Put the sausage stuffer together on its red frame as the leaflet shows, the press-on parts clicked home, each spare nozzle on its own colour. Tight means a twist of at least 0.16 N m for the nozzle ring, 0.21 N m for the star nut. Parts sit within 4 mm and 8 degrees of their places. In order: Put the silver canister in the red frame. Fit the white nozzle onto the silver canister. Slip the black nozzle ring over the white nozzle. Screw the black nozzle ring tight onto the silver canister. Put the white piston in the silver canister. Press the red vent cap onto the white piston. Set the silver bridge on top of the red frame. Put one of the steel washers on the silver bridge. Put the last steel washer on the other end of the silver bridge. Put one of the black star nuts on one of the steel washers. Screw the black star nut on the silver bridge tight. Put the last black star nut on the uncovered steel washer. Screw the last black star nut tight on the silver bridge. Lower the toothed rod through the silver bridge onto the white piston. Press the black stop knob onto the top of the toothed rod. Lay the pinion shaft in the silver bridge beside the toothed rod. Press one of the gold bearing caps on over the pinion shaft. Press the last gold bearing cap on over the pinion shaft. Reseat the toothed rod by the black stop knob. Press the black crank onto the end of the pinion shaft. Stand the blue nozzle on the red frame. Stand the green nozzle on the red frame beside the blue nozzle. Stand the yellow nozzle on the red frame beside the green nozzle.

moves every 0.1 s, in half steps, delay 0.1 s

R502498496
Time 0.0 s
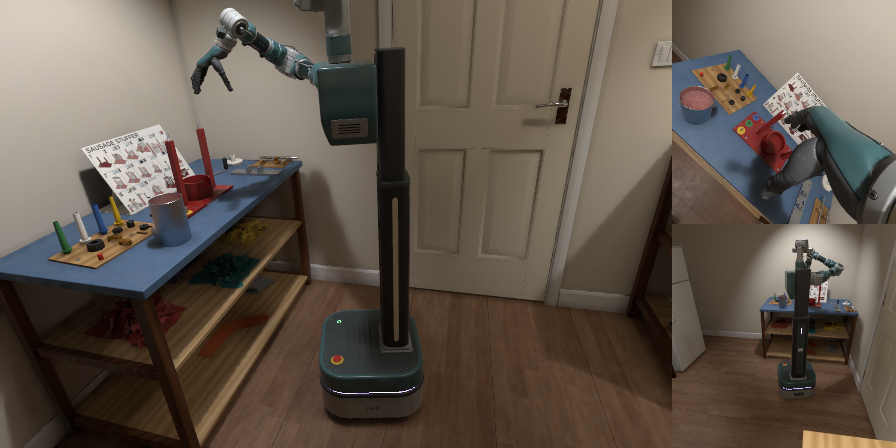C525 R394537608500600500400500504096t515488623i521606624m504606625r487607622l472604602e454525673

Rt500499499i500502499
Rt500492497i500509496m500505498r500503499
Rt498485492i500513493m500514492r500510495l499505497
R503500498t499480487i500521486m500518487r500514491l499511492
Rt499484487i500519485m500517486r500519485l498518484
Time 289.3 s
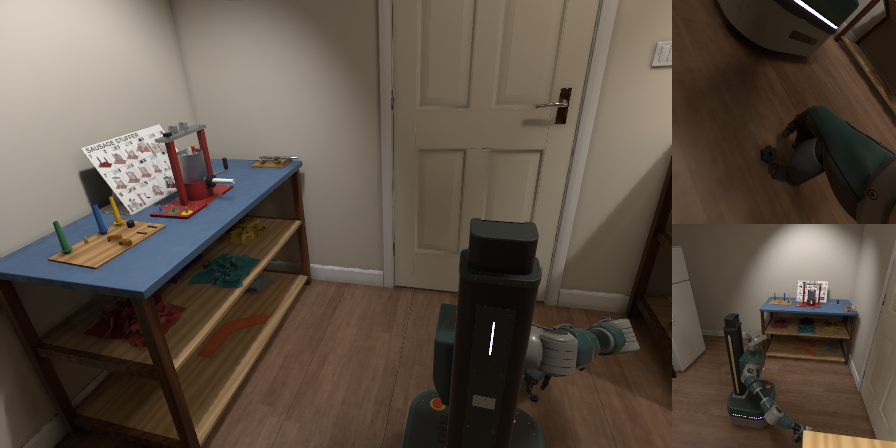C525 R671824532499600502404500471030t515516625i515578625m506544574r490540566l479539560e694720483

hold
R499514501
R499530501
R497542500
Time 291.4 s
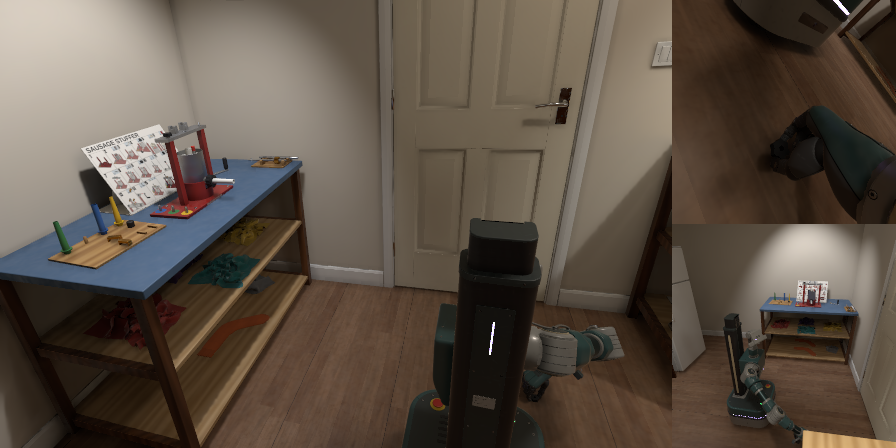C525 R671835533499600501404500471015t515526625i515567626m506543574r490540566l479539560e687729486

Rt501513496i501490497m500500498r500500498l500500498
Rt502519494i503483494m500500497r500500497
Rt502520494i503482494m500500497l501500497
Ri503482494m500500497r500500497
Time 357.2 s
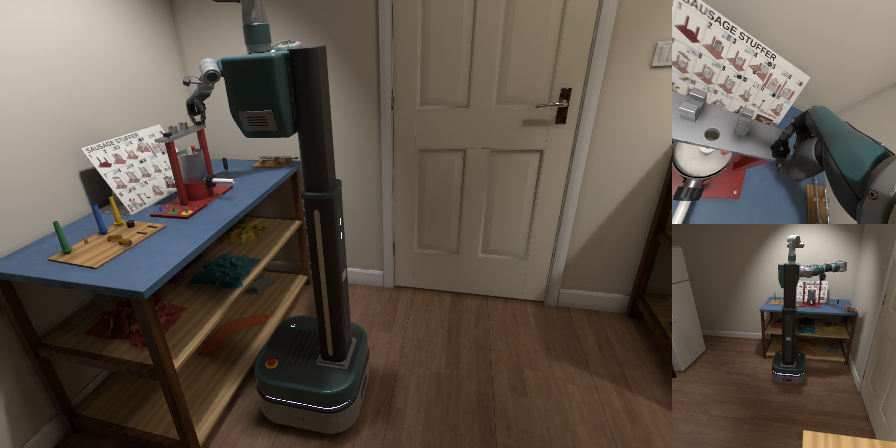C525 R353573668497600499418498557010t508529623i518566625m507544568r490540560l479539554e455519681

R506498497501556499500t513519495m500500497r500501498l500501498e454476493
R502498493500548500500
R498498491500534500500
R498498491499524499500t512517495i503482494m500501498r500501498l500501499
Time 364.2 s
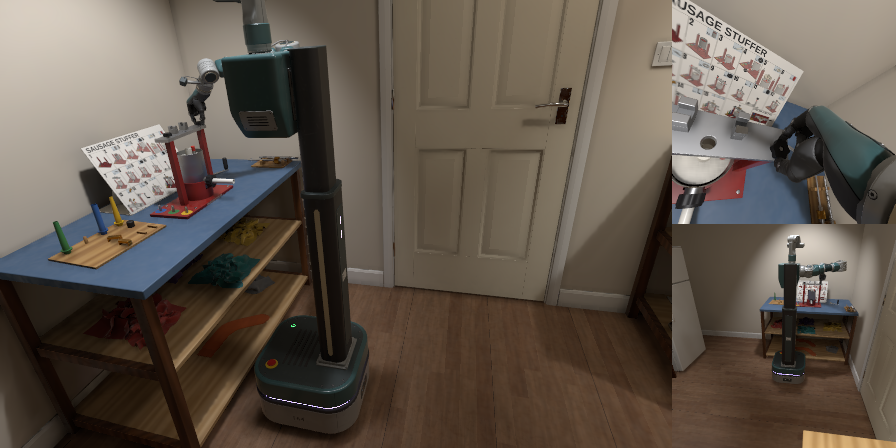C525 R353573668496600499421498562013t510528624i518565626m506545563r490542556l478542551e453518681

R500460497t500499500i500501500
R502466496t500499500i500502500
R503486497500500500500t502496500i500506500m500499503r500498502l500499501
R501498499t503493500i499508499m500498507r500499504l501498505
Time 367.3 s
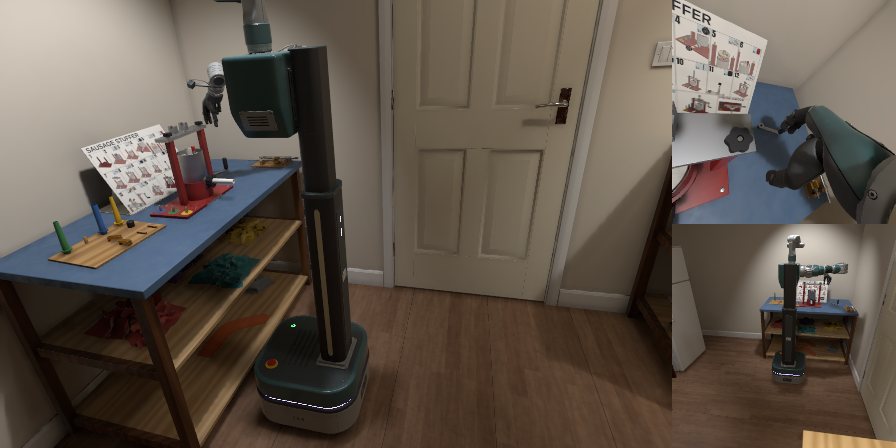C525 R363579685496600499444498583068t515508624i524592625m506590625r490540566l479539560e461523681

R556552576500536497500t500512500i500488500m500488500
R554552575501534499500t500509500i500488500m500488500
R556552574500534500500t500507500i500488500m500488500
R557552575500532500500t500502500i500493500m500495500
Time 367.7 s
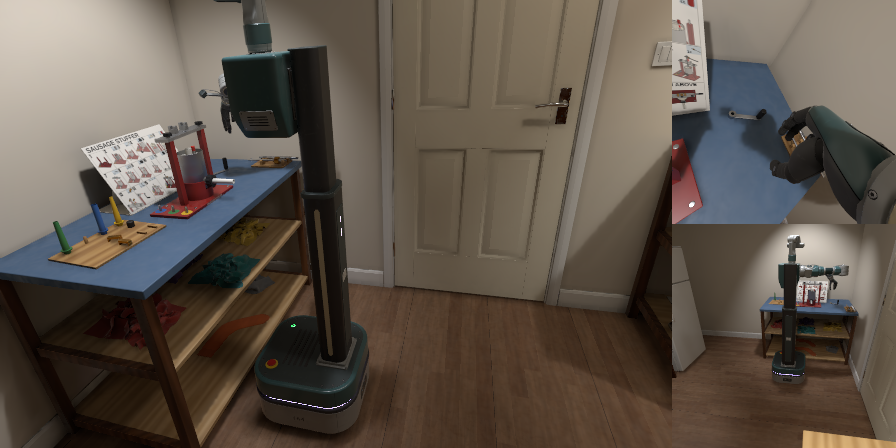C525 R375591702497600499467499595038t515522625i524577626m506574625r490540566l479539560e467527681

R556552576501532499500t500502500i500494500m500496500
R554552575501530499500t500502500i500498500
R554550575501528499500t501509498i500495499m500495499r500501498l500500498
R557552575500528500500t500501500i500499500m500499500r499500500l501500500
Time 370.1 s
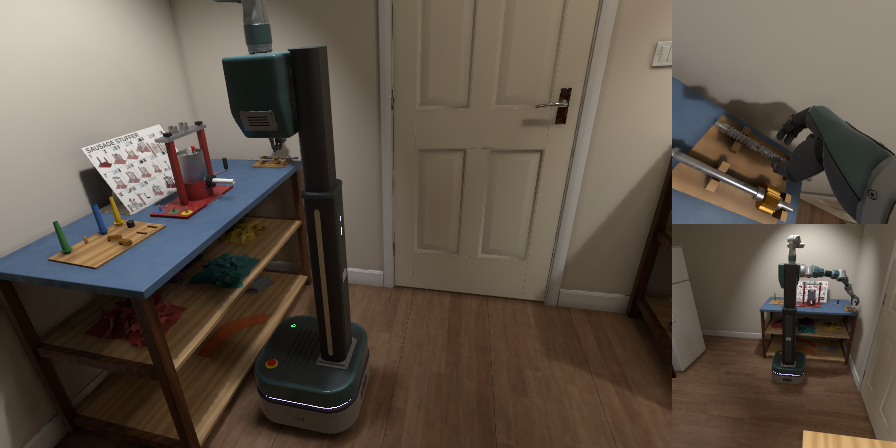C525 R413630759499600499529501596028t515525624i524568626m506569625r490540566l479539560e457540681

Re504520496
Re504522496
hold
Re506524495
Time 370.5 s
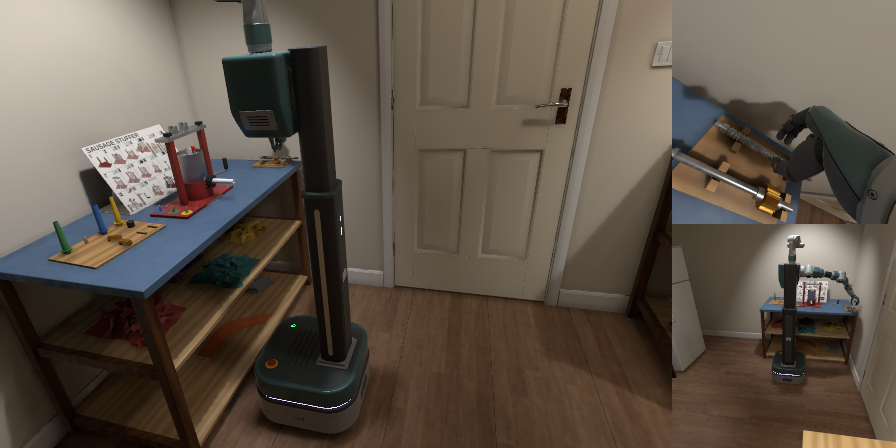C525 R413630759499600499529501596028t515525624i524568626m506569625r490540566l479539560e459543680

hold
Re503524494
R497496497e502526493
Re502528493
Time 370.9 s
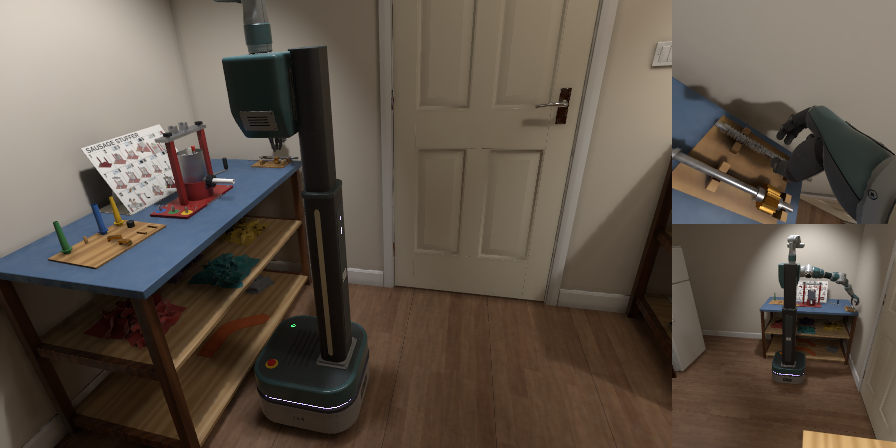C525 R413630759498600499529501596028t515525624i524568626m506569625r490540566l479539560e461546680

Re502526493
Re500530492
Re500530492
R502498496e500530492
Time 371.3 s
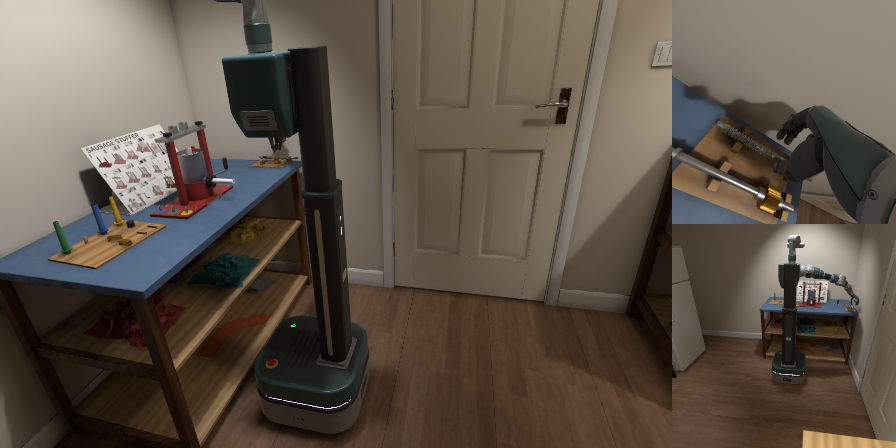C525 R413630759498600499529501596028t515525624i524568626m506569625r490540566l479539560e462551678

Re499534490
R499498496e496538487
Re495538486
Re494540484
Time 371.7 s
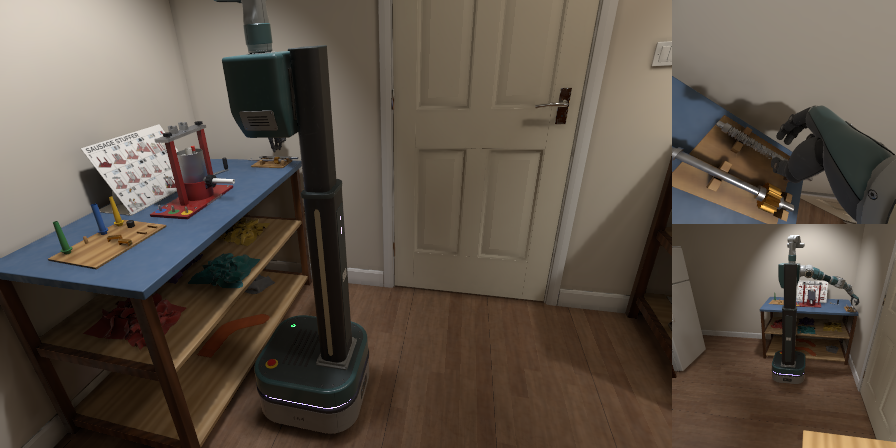C525 R413630759498600499530501596028t515525624i524568626m506569625r490540566l479539560e463557677

Re491540484
Re490542482
R499498496e485542481
R500498494e485534484
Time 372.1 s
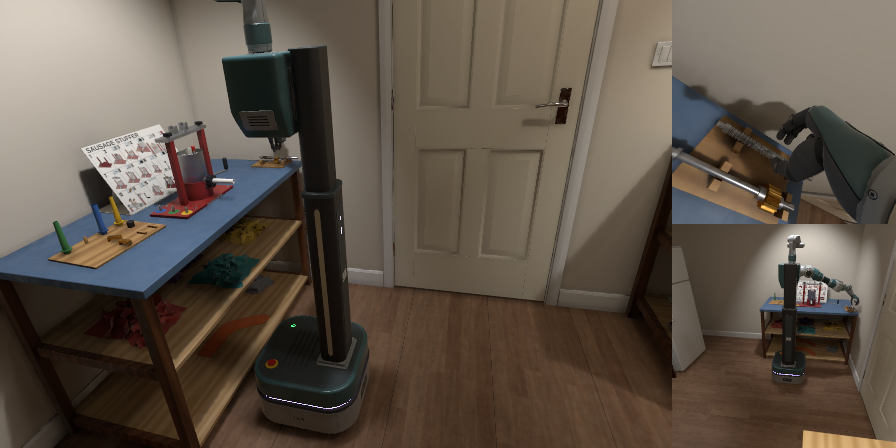C525 R413630759498600499530501596028t515525624i524568626m506569625r490540566l479539560e463565673

R502498496
hold
hold
R500500497
R503510497
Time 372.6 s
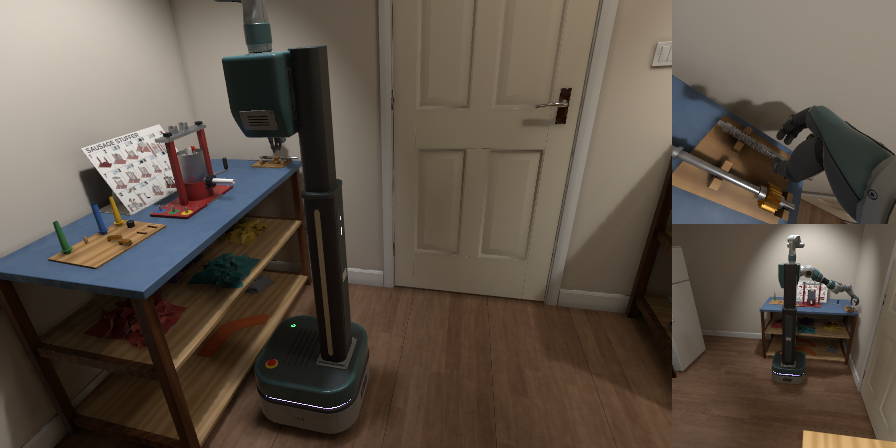C525 R413631758499600500530501595028t515525624i524568626m506569625r490540566l479539560e462569671

R504524499
R506534500
R504540499500498503500
R503534497
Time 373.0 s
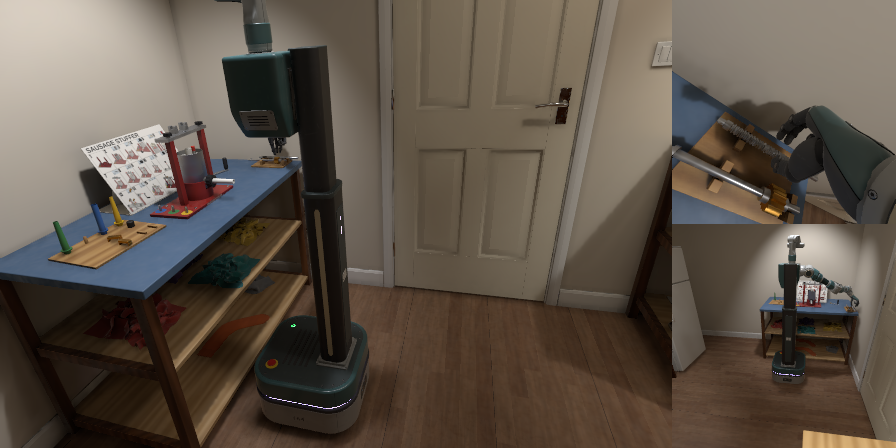C525 R414635759499600499530501595028t515525624i524568626m506569625r490540566l479539560e460571671

R502524496
R502510496501500499500
hold
hold
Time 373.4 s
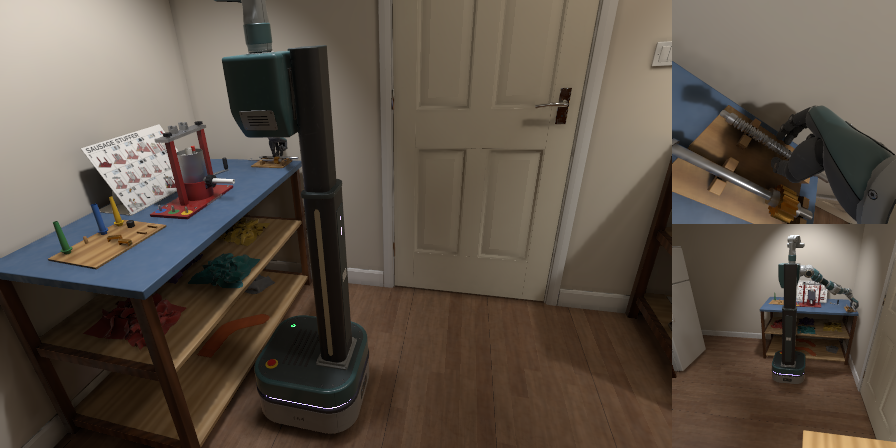C525 R414641759498600500529501596028t515525624i524568626m506569625r490540566l479539560e457573669

Rt500503500i500497500m500497500
Rt500505500i500495500m500495500
Ri500494500
Rt500504500i500494500m500495500
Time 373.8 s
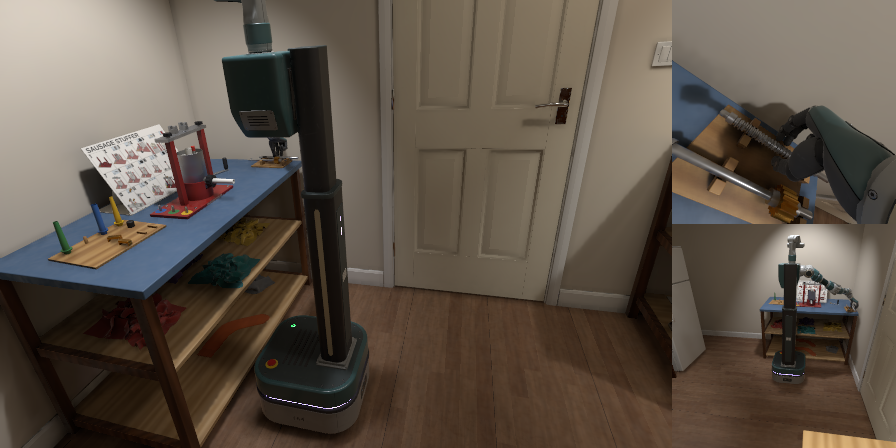C525 R414641759498600500529501596021t515529624i524565626m506565625r490540566l479539560e457573669

Rt500504500i500494500m500495500
Ri500494500m500495500
Rt500501500i500498500m500495500
Ri500497499m500499500
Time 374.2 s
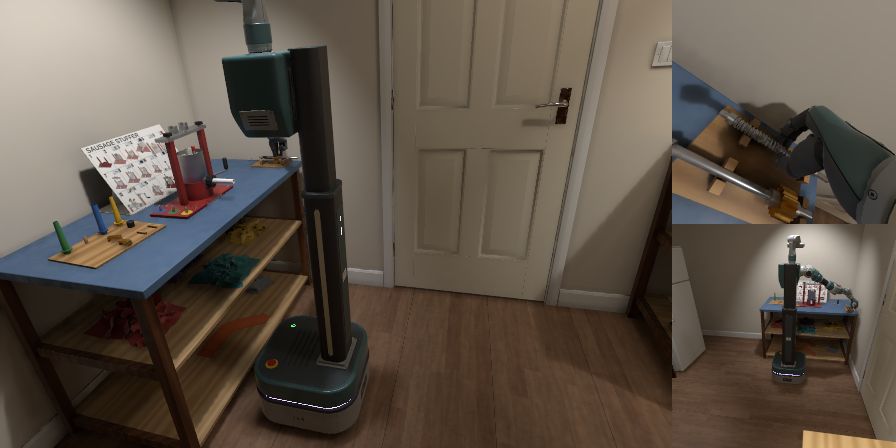C525 R414641759498600500529501596014t515531625i524559626m507560626r490540566l479539560e457573669

Rt501511497i499494498m499496498r500500499l500500499
Rt502520493i498490496m499493496r500500497l501500497
Rt502525490i497488495m499490494
Rt502523491i497487495m500490495r500500497l501501497
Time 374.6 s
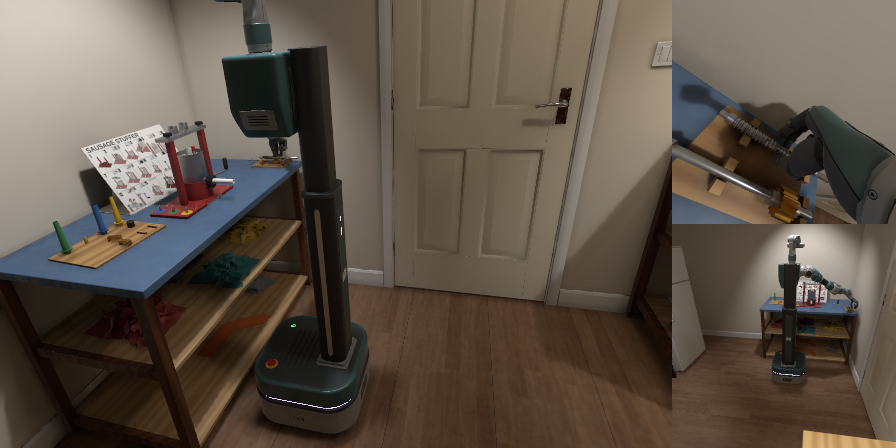C525 R414641759498600500529501596011t515533624i524558626m506559625r490540564l479539558e457573669

Rt502523491r500500497l501500497
Rr500500497l500500498
Rr500500497l500500498
hold
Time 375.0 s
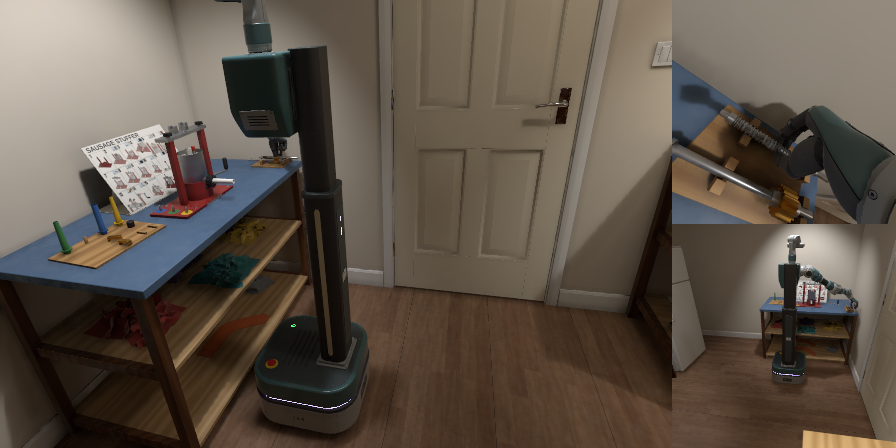C525 R414641759498600500529501596010t515534624i523559626m507559625r490540560l479540554e457573669

Rm499489495r500501497l500501498
hold
R503494497
Rr499501499l500501499
hold
R502494496
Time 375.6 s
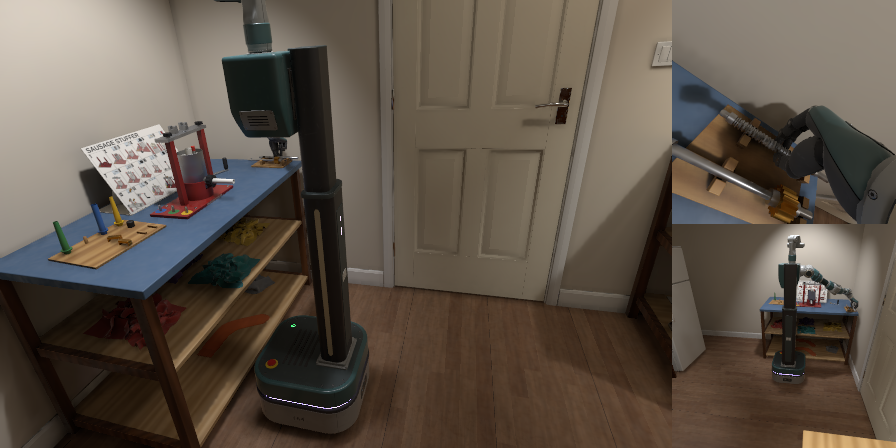C525 R414641759498600500529501596010t515533624i523559626m507559625r490542557l478541552e458573669

Rr500501499l500501499
R502488496
R502474496
R502464496
R500456497
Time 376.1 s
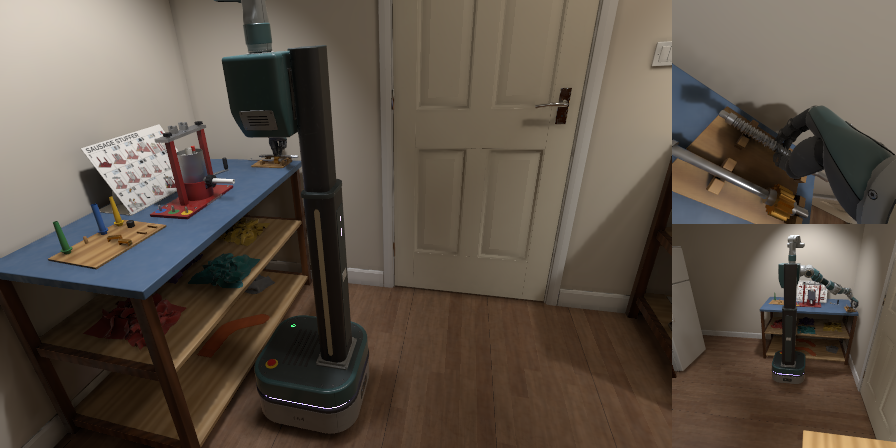C525 R414638759498600500529501596010t515533624i523559626m507559625r490542556l478542551e459572670

R502466496
R503480497
hold
hold
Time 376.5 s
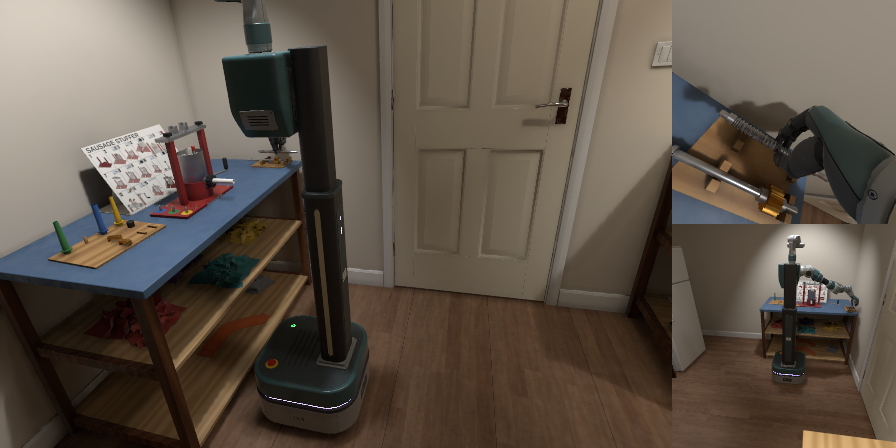C525 R414633759498600500529501596010t515533624i523559626m507559625r490542556l478542551e461570671

hold
hold
R500496494
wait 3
R493484480504502507500
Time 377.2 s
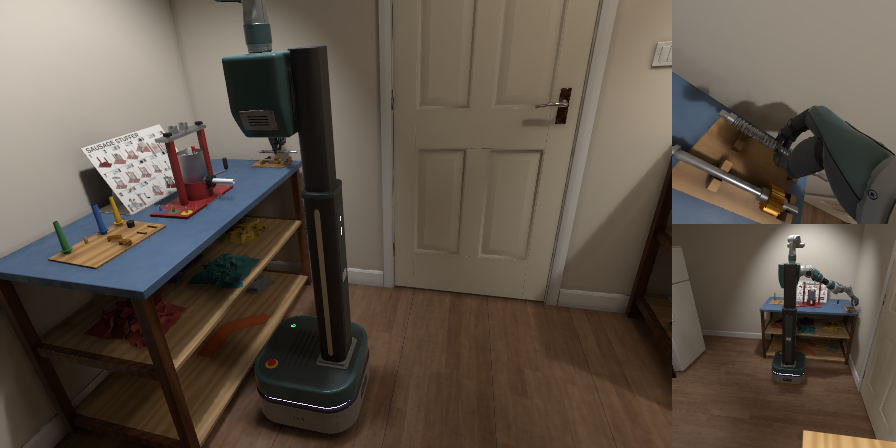C525 R414634759498600500529501596010t515533624i523559626m507559625r490542556l478542551e461570671

R482470459506502513500
R472454439510504520500
R466444426511504525500
R460438420513504529500
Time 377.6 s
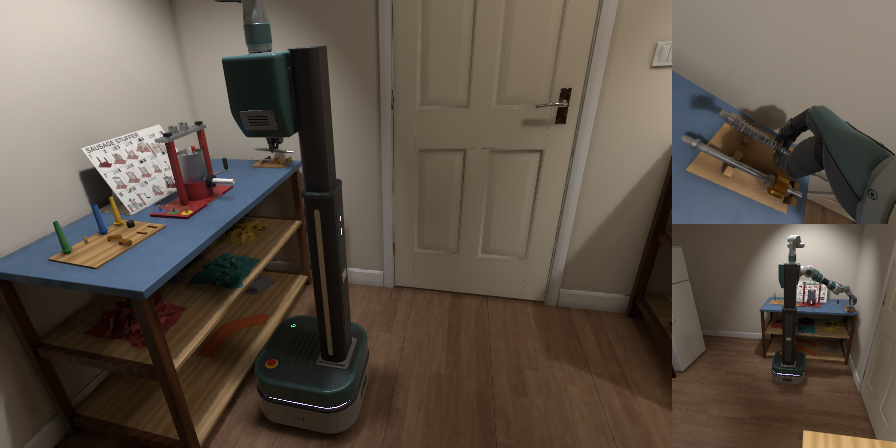C525 R410629752489599504531499595010t515534624i523558626m507559625r490542556l478542551e470570670

R458438417513504529500
R456440416513502529500
R456440416511502527500e527522476
R458438414511502527500e520524477
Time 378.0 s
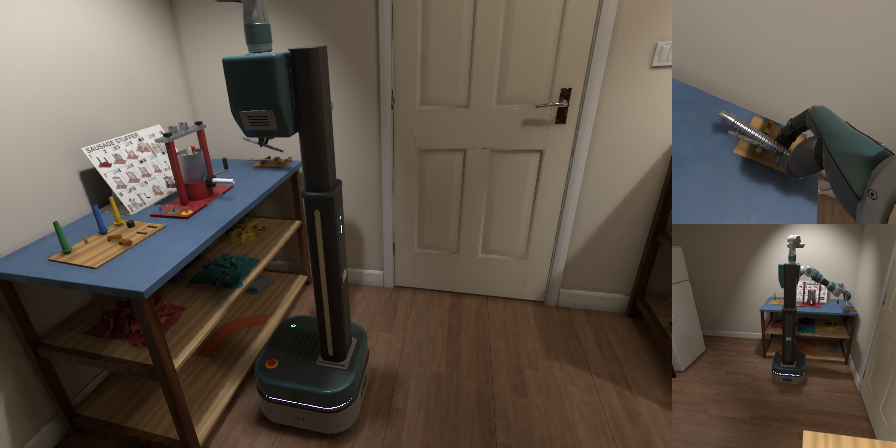C525 R400616736470594514533496594010t515533624i523558626m507559625r490542556l478542551e481573665

R459438416511504527500e511526477
R458438417511504527500e503528479
R458436417513502526500e495528480
R458436417513502526500e490528482
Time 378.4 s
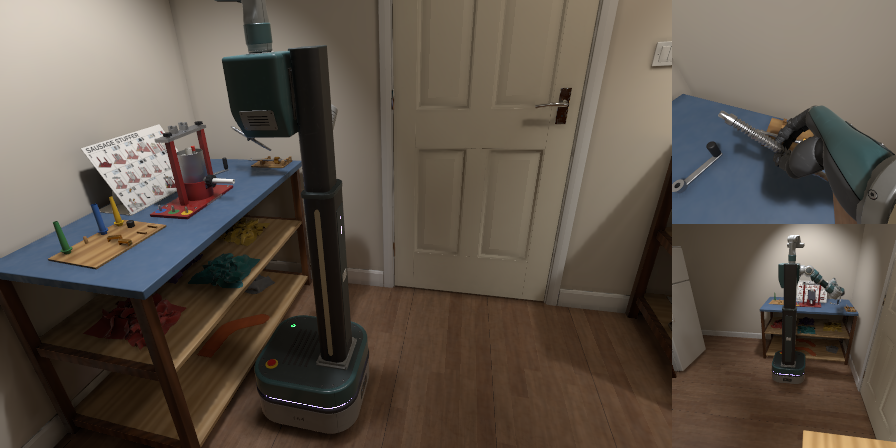C525 R391603719453585523537495593010t515533624i523558625m507559625r490542556l478542551e483578660

R459436419510502526500e482526486
R460434420510502526500e476524489
R460434420510502526500e471522491
R462432422511502525500e462522494
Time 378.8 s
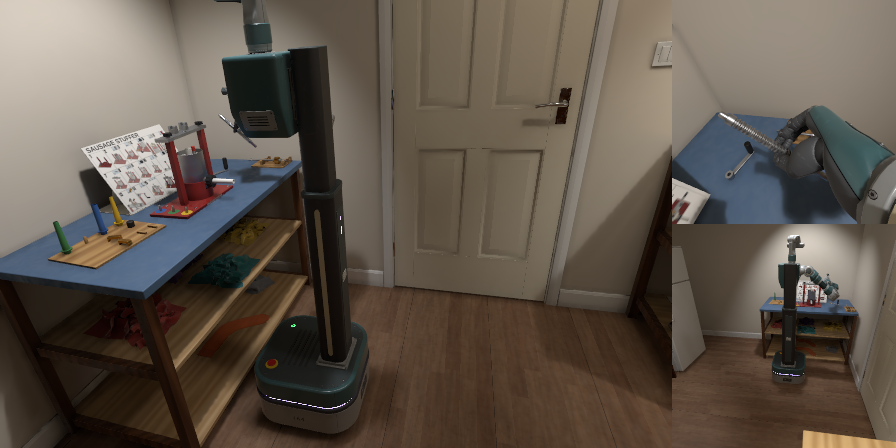C525 R382589702438573531539495592010t514533624i523558625m507559625r490542556l478542551e480584657

R462432422511502525500e453522496
R462430422510502526500e445520496
R461430424510502526500e438520494
R461428424511502527500e428520492
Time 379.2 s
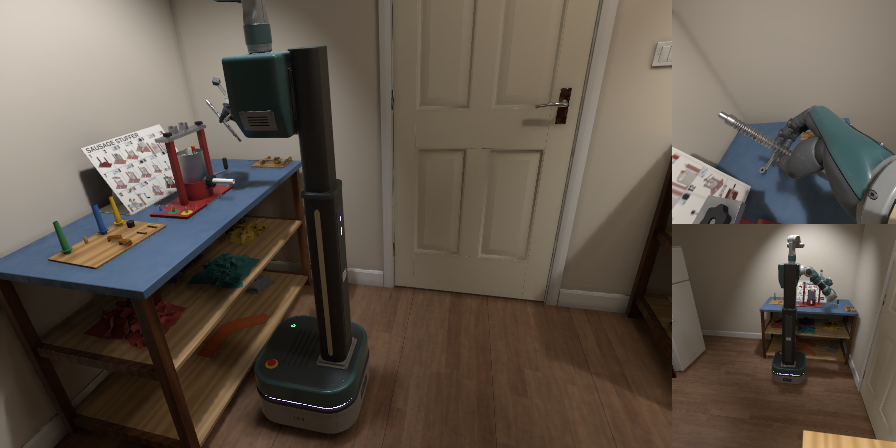C525 R373574686427557537542495590010t514533624i523558625m507559625r490542556l478542551e469588656

R461430424511502527500e421518487
R460430423511502527500t504523492i499488496r500501500e413520479
R457432423511502527500e406536450
R455438420511504530500e403552413
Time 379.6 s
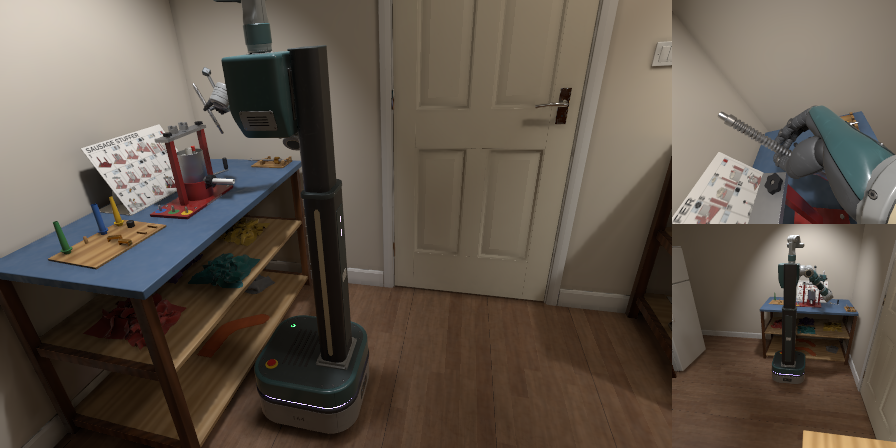C525 R364559671419539543545496589010t514533624i523558626m507559625r490543556l478542551e452593653

R452444417513504532500e409554388
R452458417514506533500e428548382
R455474420514506533500e451532407
R462492434511506527500
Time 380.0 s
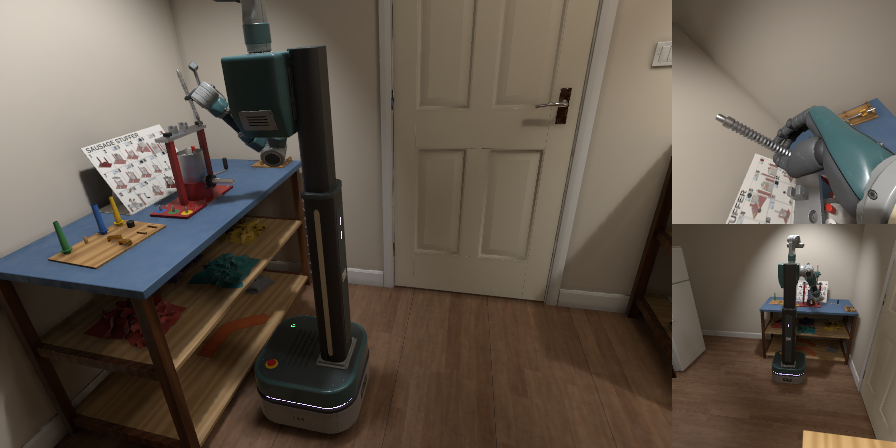C525 R354547655414516548549499587010t514533624i525557626m507559625r490543556l478542551e432603631

R473502455509504522500
R486504475t505524491
hold
hold
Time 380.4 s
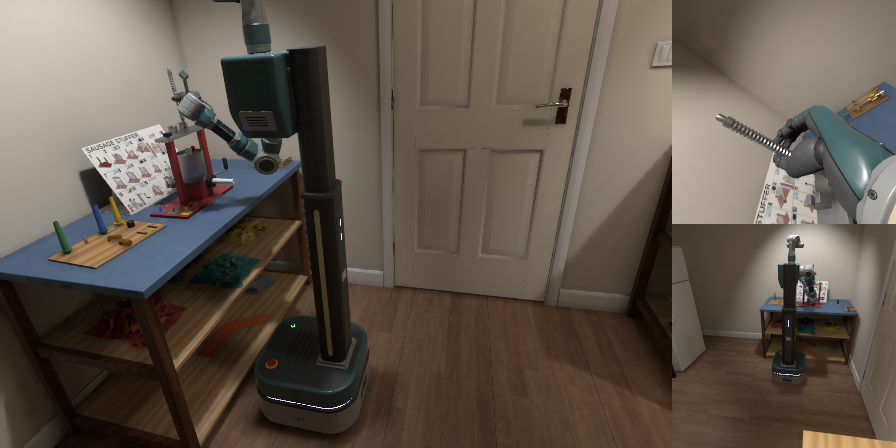C525 R347546645415501552552502585010t514533624i525557626m507559625r490543556l478542551e428605622

hold
hold
hold
R503500497499500501500
R503502497496500504500
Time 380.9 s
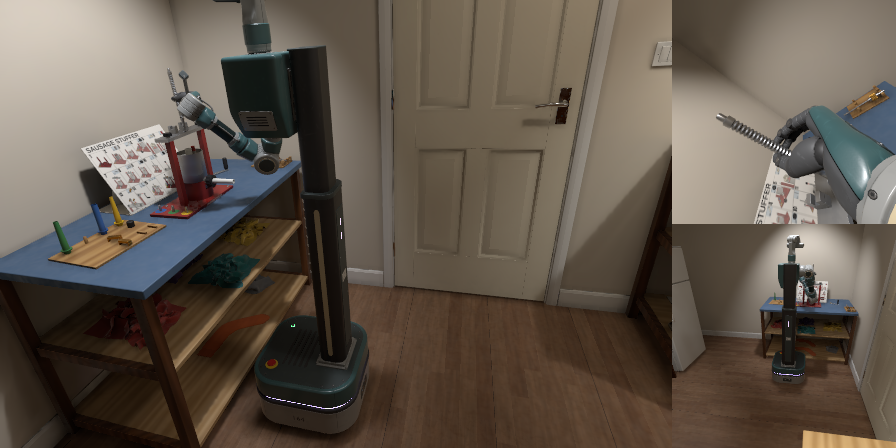C525 R347546645414501552552502586010t515533624i525558626m507559625r490543556l478542551e428605622

R503504497496500504500
R501504499496500504500
R501506499
R503508497
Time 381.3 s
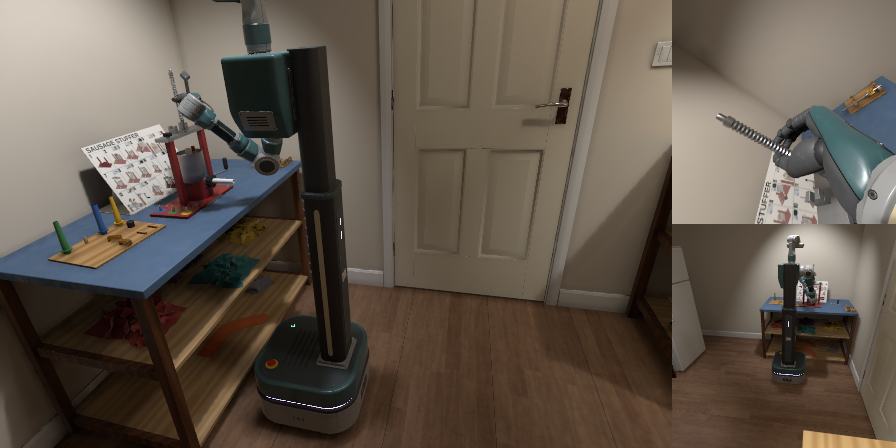C525 R347548645414500552551506586010t515533624i525558626m507559625r490543556l478542551e428606621

R503508497
R503508497
R502508496t506524491
R502508496
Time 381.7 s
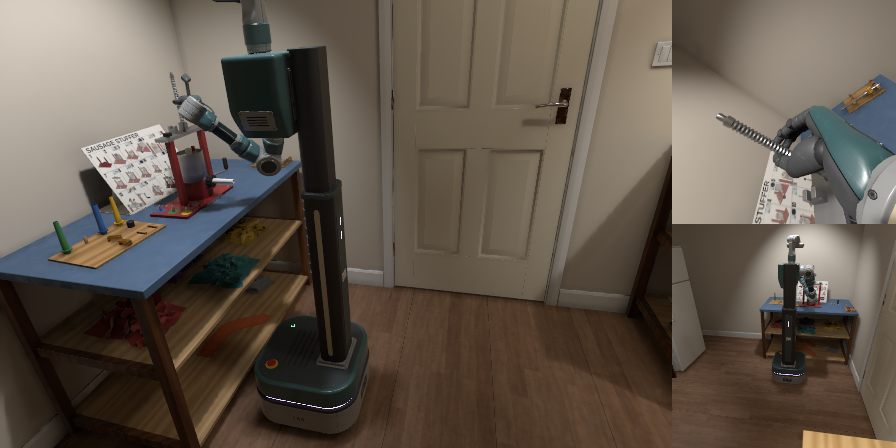C525 R348550645414500552551506586010t515533624i525558626m507559625r490543556l478542551e430606621

R500508497
R501510499
R503510497
R503508497e505500506
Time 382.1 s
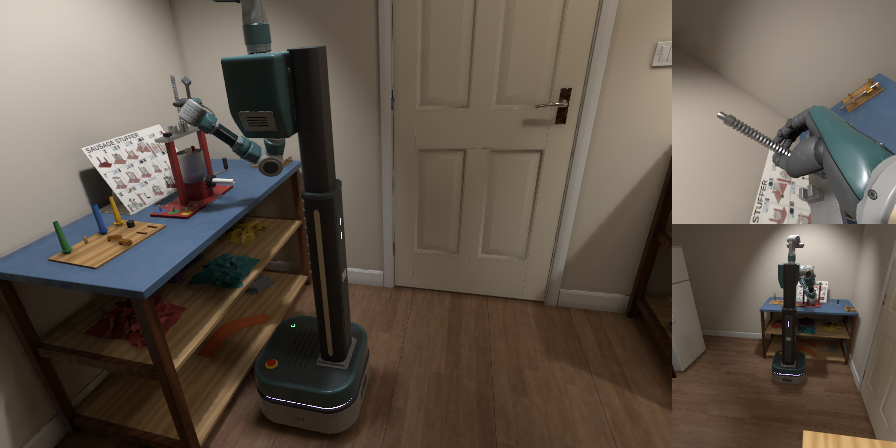C525 R347552645414500552552506585010t516533624i525558626m507559625r490543556l478542551e431607621

R502508496e505500506
R500508497e506500503
R502510496e507500502
R502508496
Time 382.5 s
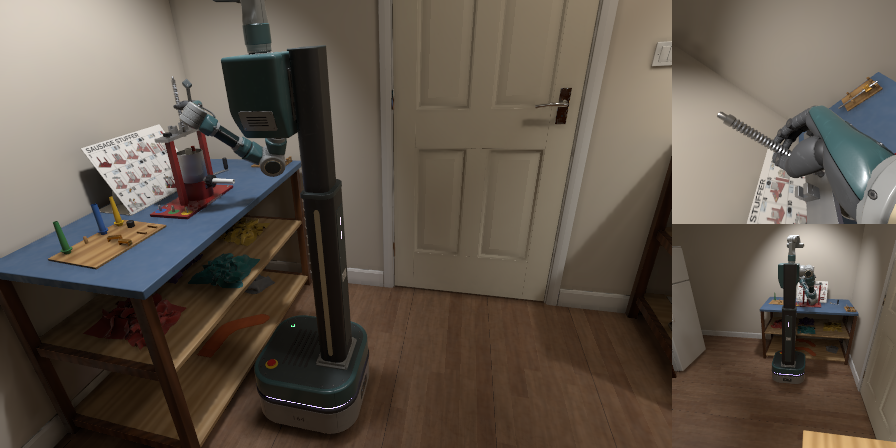C525 R347554645414500552552506585010t516533624i525558626m507559625r490543556l478542551e433607621

R503510497
R501510499
R500510497
R502508496
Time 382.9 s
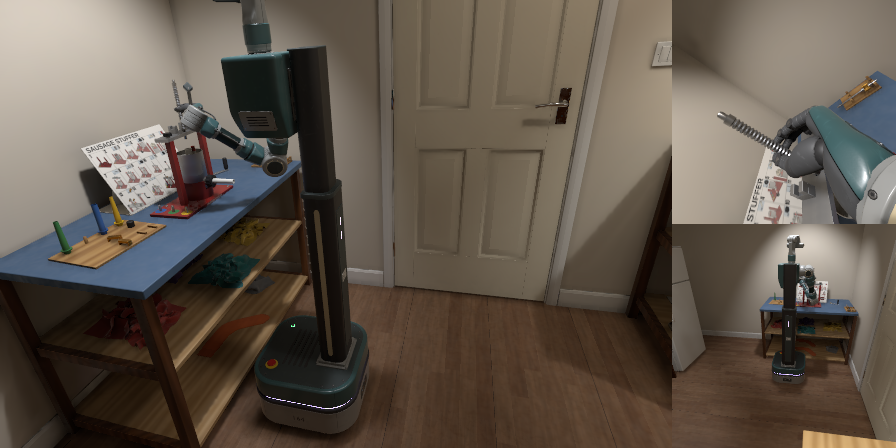C525 R348557645414500552552506585010t516533624i525558626m507559625r490543556l478542551e435608621

R502508496
R503508497
R503508497
R502508496
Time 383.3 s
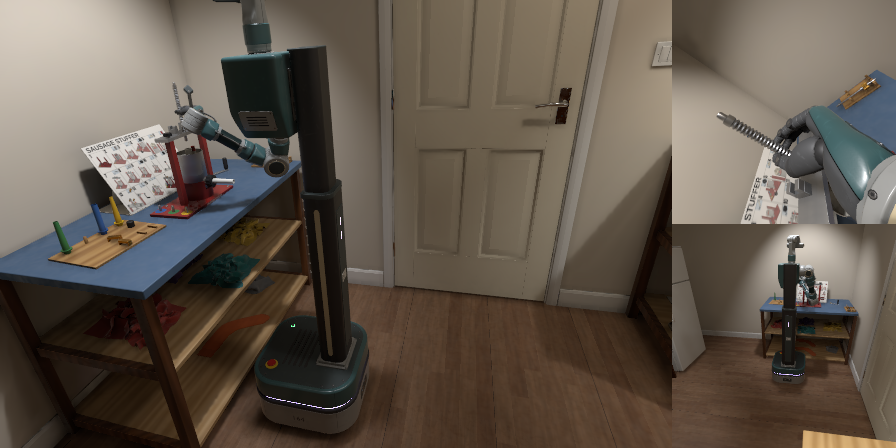C525 R348559645414500552551506586010t515533624i525558626m507559625r490543556l478542551e436608621

R500510497
R500510497
R503508497
R503508497
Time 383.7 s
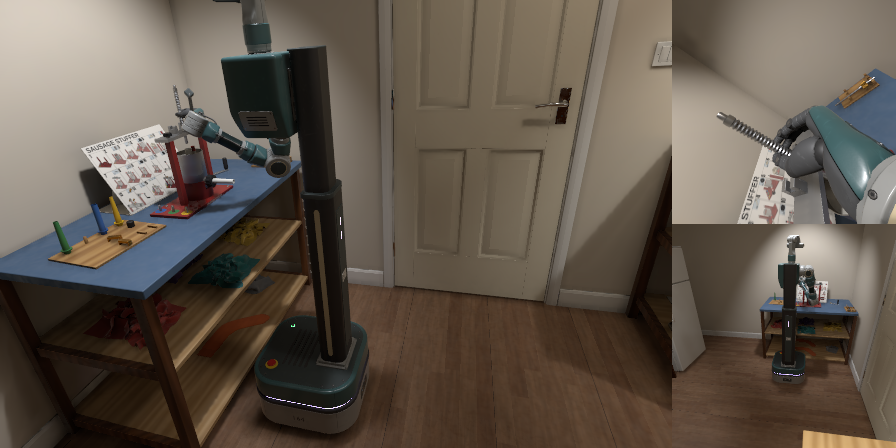C525 R347562645414500552552506585010t515533624i525558626m507559625r490543556l478542551e438609621

R502508496
R500510497
R500510497
R503508497
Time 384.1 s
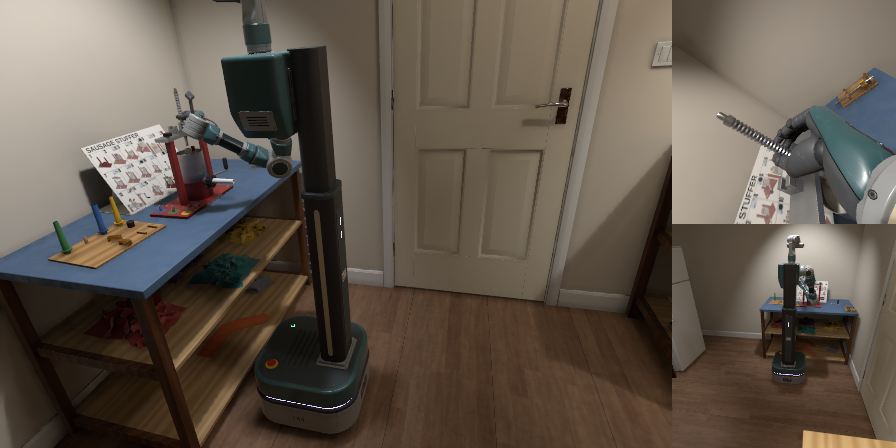C525 R347564645414500552552506585010t515533624i525558626m507559625r490543556l478542551e439609621

hold
R502500496
hold
hold
